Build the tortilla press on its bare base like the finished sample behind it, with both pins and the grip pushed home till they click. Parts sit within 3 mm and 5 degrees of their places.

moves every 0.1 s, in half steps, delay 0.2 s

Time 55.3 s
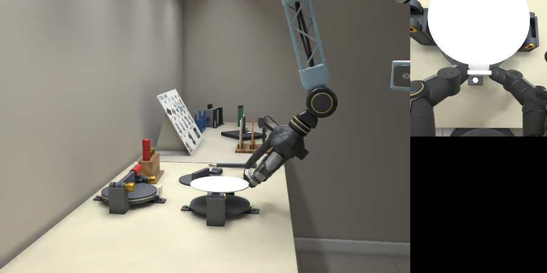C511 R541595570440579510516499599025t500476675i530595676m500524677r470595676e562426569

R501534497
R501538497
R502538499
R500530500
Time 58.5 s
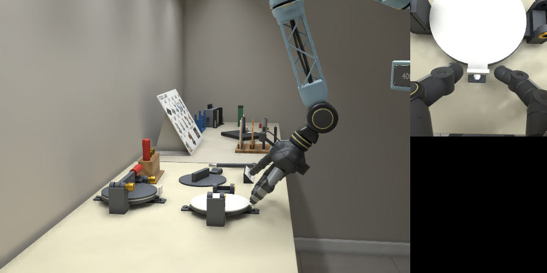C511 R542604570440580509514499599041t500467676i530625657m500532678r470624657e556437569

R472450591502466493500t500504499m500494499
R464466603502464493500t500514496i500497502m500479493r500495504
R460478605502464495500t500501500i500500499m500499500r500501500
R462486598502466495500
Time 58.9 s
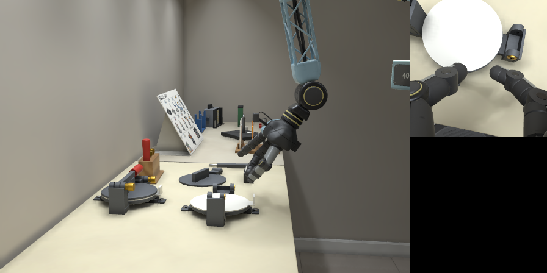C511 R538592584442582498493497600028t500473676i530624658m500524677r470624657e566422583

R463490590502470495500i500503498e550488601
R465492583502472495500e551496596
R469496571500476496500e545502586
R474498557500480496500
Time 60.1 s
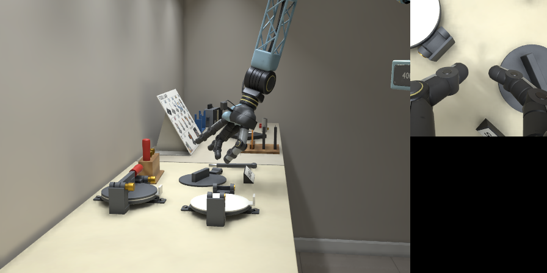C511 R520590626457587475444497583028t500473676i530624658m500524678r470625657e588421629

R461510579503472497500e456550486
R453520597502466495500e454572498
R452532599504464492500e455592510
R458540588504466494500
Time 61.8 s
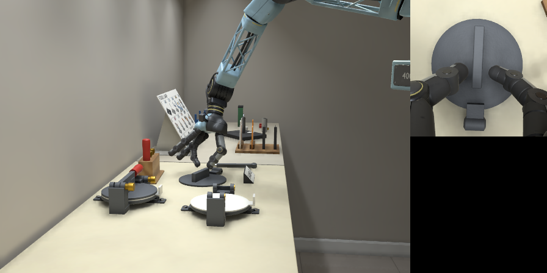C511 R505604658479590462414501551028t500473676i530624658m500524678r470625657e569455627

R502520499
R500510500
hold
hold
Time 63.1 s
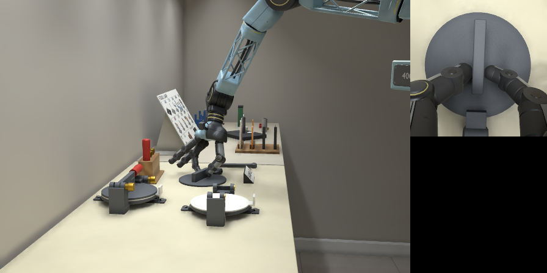C511 R505611658479590462414501551014t500480676i530624658m500517678r470625657e568460628

Rt500530484i500493506m500458474r500493506
Rt500533482i500491507m500454470r500492506
R500492500i500493505m500454470r500492506
R500484500i500495504r500492506
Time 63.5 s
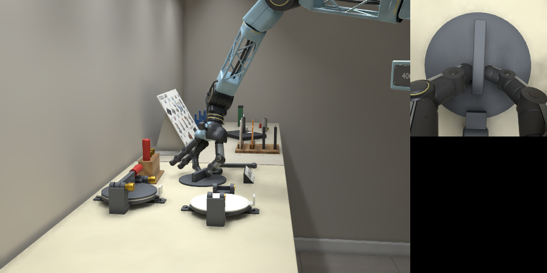C511 R505611658479590462414501551009t500482675i530617664m500515677r470619661e568460628

R500470500i500498501r500492505
R500456500r500492505
R501452502i500499500r500492505
R501448504i500495503r500492505
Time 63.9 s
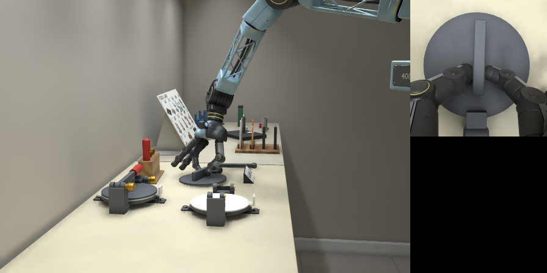C511 R504609658479590462414501551009t500483675i530608670m500515677r470609669e568458628

R503464503i500494504r500492505
hold
R503490501
Ri500500499m500453469
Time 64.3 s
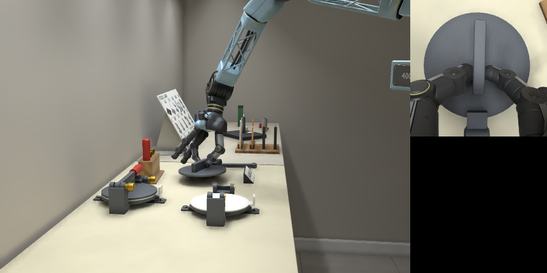C511 R504602658479590462414501551009t500483675i530604673m500515677r470600674e569453626

R503486497
R508472480i500499500e503476497
R508454459i500495502e505452485
R510440430e504430464
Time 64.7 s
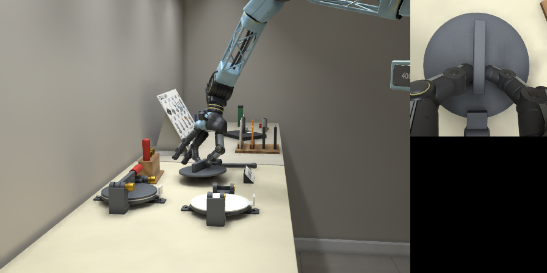C511 R505602658479590462414501551009t500483675i530602673m500515678r470598676e569453626

R515436407501496502500i500495502e504422454
R515442392501488502500e504426447
R516450387501482502500e504436447
R517458385501478502500e502446448
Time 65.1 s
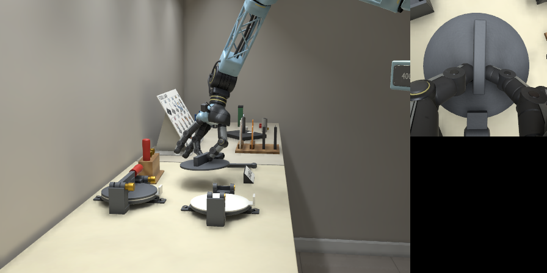C511 R507592641479590462413500549009t500483675i530597675m500515678r470598676e570439619

R517462385501476502500e503452450
R518468382501474502500e501460451
R518474382501476502500e501466451
R518482382501478502500e499472451
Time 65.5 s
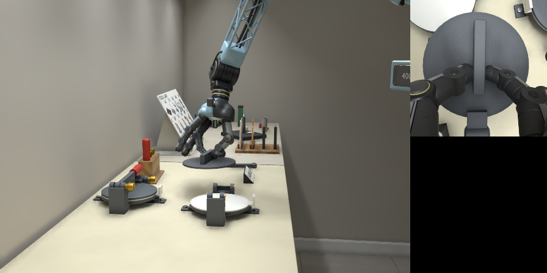C511 R510585616483590460406498535009t500483675i530596676m500515678r470598676e571427607

R517488385499480503500e496480455
R518502387498486501500e492490460
R517516396500492500500e488502468
R513524427500496500500e487512483
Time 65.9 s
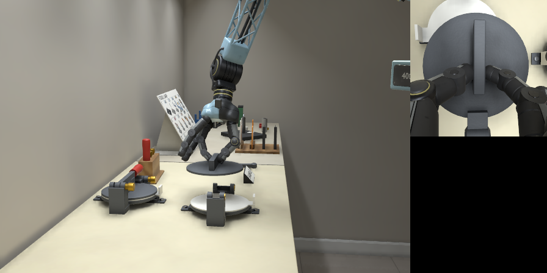C511 R513584591488590458402496519009t500483675i530596676m500515678r470598676e571420597

R508520459e489518493
R506512483e492516501
R504500492e497508503
hold
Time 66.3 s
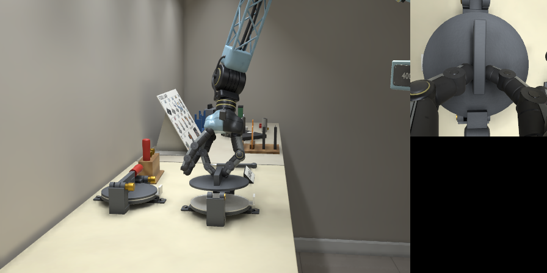C511 R516591576490590457401497517009t500483675i530596676m500515678r470598676e568422592

R503490501
hold
hold
hold
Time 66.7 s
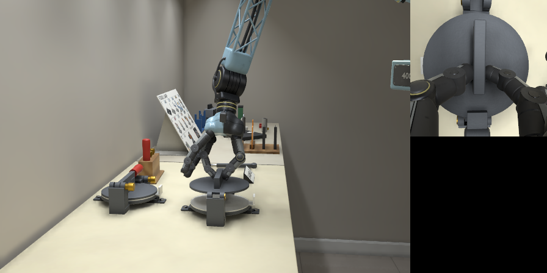C511 R516592576489590457401496517009t500483675i530596676m500515678r470598676e568423592

hold
R503488503
hold
R503488501
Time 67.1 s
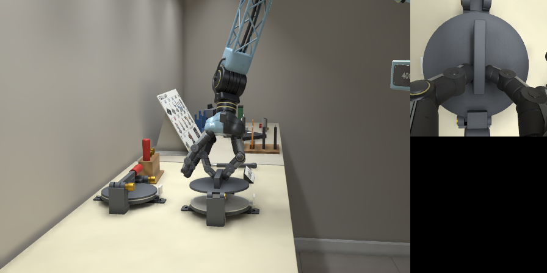C511 R516592576489590457401496517009t500483675i530596676m500515678r470598676e568423592

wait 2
R504496500
R507504502501500502500
R507514502
R503522503501500502500
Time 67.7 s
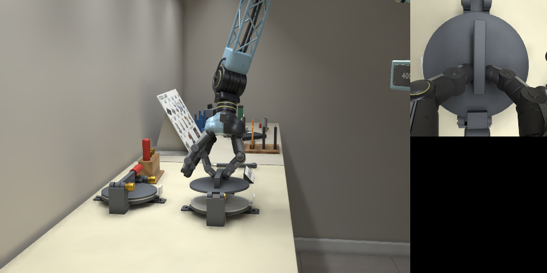C511 R516592575489590457401496517009t500483675i530596676m500515678r470598676e568423593

R503524501
R502522499
R504516500e494524517
R503510501e497516516
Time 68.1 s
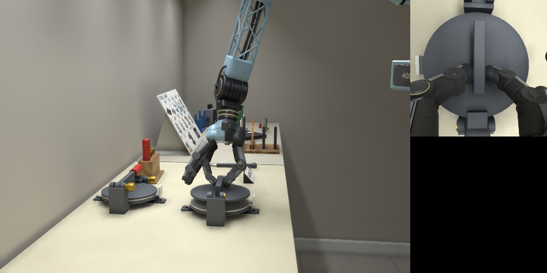C511 R516598576489590458402495517009t500483675i530596676m500515678r470598676e565428595

R503502503e499510509
R503496501e499504503
R502492499
hold
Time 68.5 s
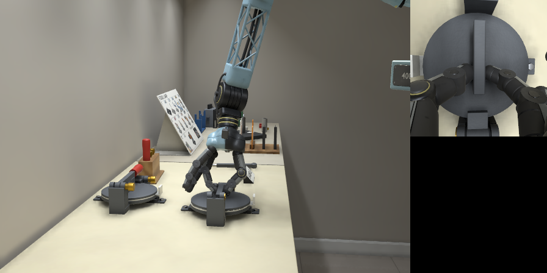C511 R517603575489590458401495516009t500483675i530596676m500515678r470598676e564432597

hold
hold
R500500500t500516493m500474488
Rt500499500m500499500
Rm500501500
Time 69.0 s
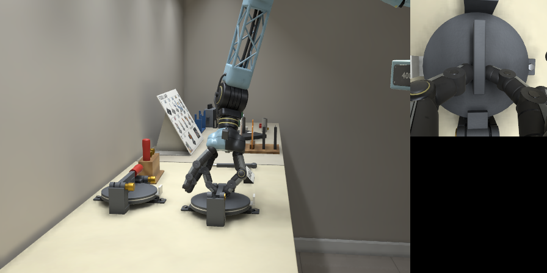C511 R517604575488590458401495517009t500483675i530596676m500515678r470598676e564432597

hold
Rt500500499m500500499
Rm500500499
Rt500496500i500502499m500504500r500502499
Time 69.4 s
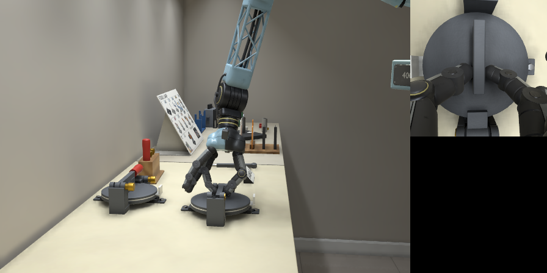C511 R517604575488590458402495517014t500481675i530596676m500518678r470598676e564432597

Rt500493501i500514492m500506500r500514492
Rt500493501i500517491r500515491
Rt500497501i500516490m500502500r500513491
Ri500514490r500510492
Ri500512491r500511491
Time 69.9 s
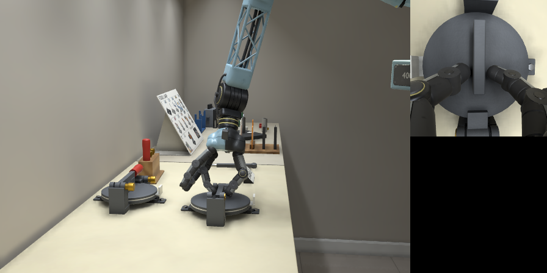C511 R517604575488590458402495517024t500475676i530607670m500523678r470609670e564432597

Rr500510492
Ri500504497
Ri500501499
hold
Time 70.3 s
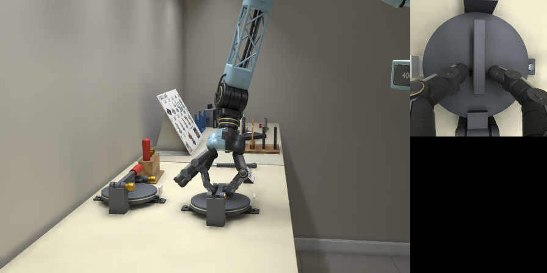C511 R517604575488590458402495517026t500474676i530623658m500523678r470622659e564432597

Ri500501499
Ri500502498
R500500500
hold
Ri500503497
hold
R500498500t500499500m500502500
R500486500501502502500
R499470503501506502500
R493450511500522504500t500495500m500504500
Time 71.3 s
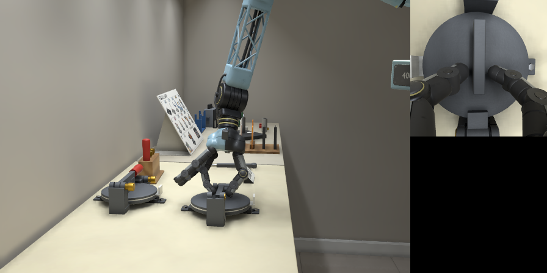C511 R517604575488590458402495517026t500474676i530622659m500523678r470625657e564432597

R490440519499536509500
R489450523499536509500e549458557
R492470520498528505500e537478554
R489482517498524505500e531490548
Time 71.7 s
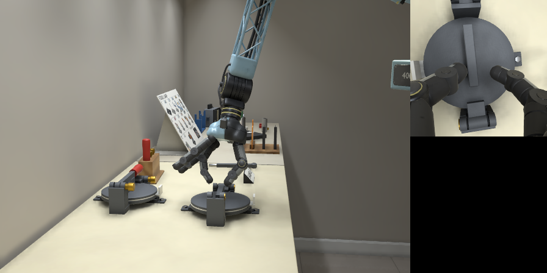C511 R515594577479589460405491531033t500471676i530622659m500527678r470625657e570424601

R488482515498522505500e530494551
R491482516500522504500e533496554
R492482518500522504500e532498552
R493484515498522505500e519492523
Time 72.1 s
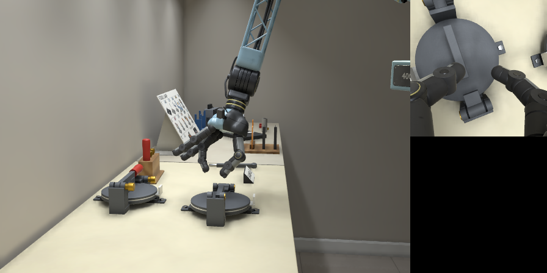C511 R512589581468588465414488549036t500469676i530622659m500528678r470625657e577420612

R490482514498524505500
R487482518500528506500
R481480524501534508500
R479478529499536509500
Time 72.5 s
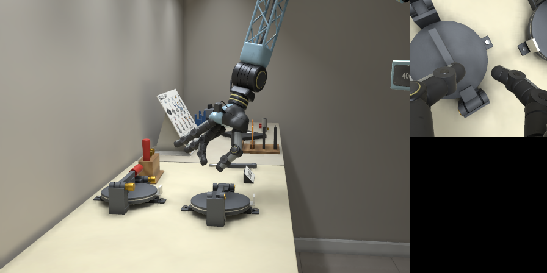C511 R510585585459586470424486564036t500469676i530622659m500528678r470625657e581418616

R480478531499536509500
R478476534499538509500
R473476536500548511500
R469472543500556513500
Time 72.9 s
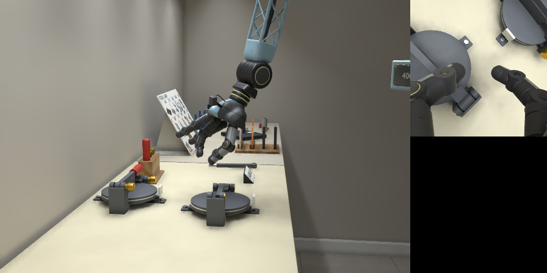C511 R506581591448584482443483581036t500469676i530622659m500528678r470625657e578413602

R464470547500558513500
R463472550500560513500e477500398
R461476551501562515500e474508390
R461478549501562515500e474516390
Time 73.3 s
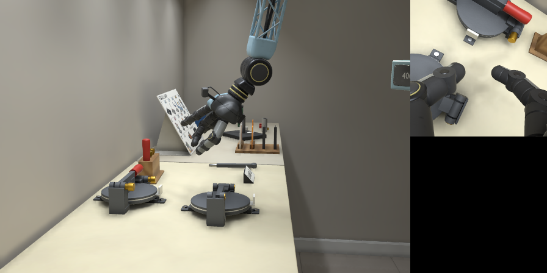C511 R499575601439579503479481596036t500469676i530622659m500528678r470625657e575410586

R461480549500560513500e475524392
R461480549500560513500e475532388
R462482546500558513500e474542384
R467488538500548511500e476548389
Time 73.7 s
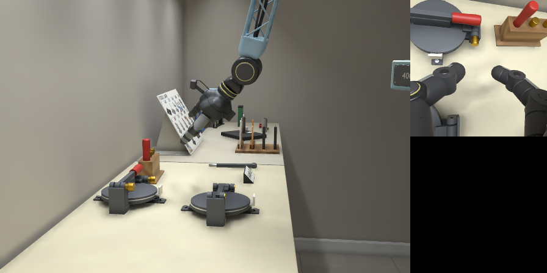C511 R491570613439573530524482595036t500469676i530622659m500528678r470625657e570413567

R473490529501538508500e479550399
R476492528501536508500
R476494528501534508500
R476496528502534506500
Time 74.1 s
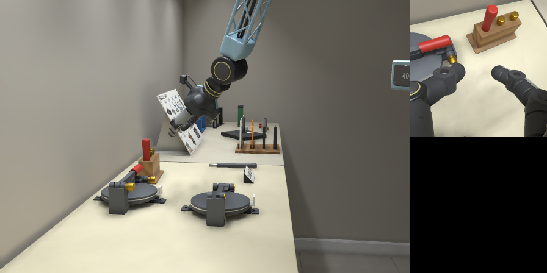C511 R485567623448570549557486581036t500469676i530622659m500528678r470625657e566421547

R478496527502532506500
R477496519500526506500
R481498518500522506500
R482498520501520504500
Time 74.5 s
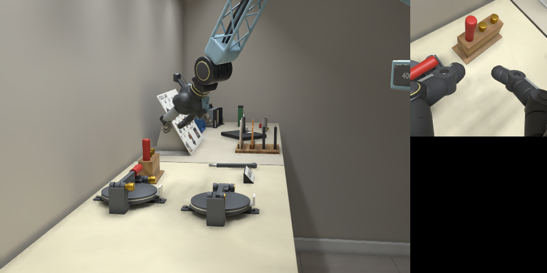C511 R480566630458567561576489564036t500469676i530622659m500528678r470625657e562437525

R483498517501520504500e496626433
R483498517501520504500e498606456
R485498523501522504500e497592475
R485498523501522504500e493584492
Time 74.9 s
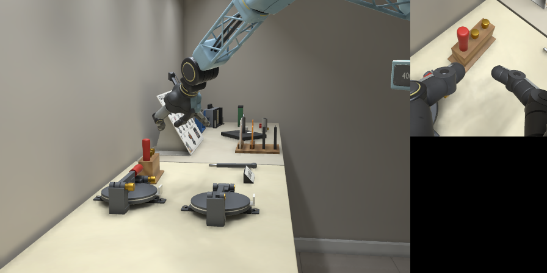C511 R476565634467566567587493550036t500469676i530622659m500528678r470625657e561467506

R477502530502524506500e487578511
R462504553501528508500e475588541
R453510573498532507500
R446526584500524504500
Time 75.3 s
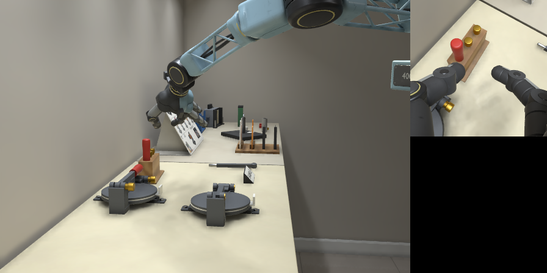C511 R472565639475565572593496536036t500469676i530622659m500528678r470625657e559480506

R444542585501512504500
R451564576
R461584561
R474580539
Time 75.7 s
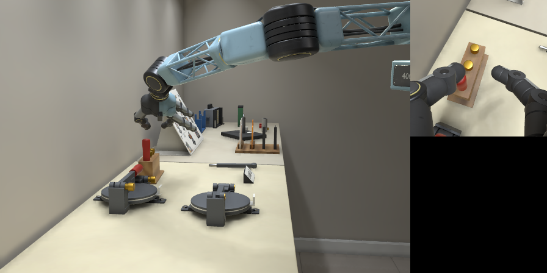C511 R462570655487565575598499518036t500469676i530622659m500528678r470625657e552498526

R487562518
R495536504
R498520501
R497508503
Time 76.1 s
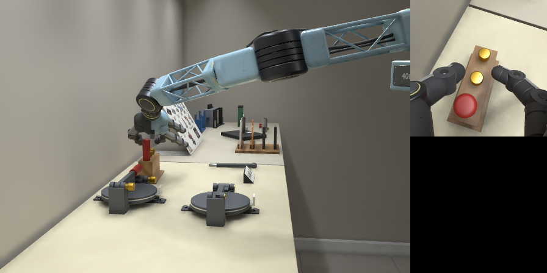C511 R455586665487564575598499518036t500469676i530622659m500528678r470625657e550510541

hold
hold
hold
R500508500
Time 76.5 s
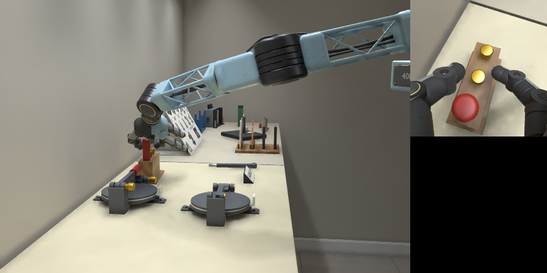C511 R455589665486564575598500519036t500469676i530622659m500528678r470625657e550512542

R501516502
R501522502499500498500
R501524502
R500524500
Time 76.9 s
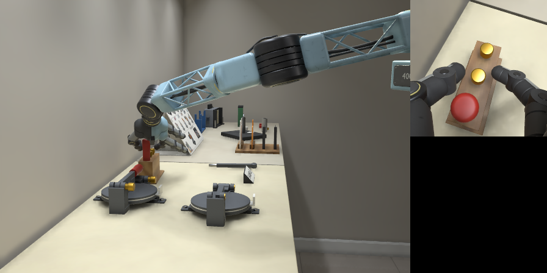C511 R455590665486564575598500519036t500469676i530622659m500528678r470625657e550513543

R500518500
hold
hold
Rt500503500i500502498m500498500
